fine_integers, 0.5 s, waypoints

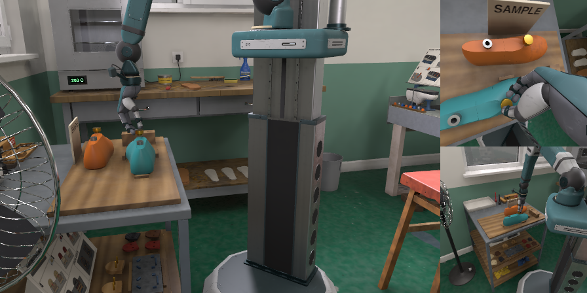R 363 -309 119, 7 60 -80, -10 -79 -60, 19, tips 16 30 125, 24 63 126, 6 63 125. Base. Camera 1130 513 369, -80 -53 -28, -55 84 -1
36281,-30907,11859,-24911,1542,-509,1860,1559,2957,12461,2415,6340,12563,633,6294,12518,0,0,0

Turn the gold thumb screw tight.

37335,-30335,11846,-22133,-12617,4227,1851,1599,2892,12460,2413,6347,12562,630,6268,12520,-2,-1,0
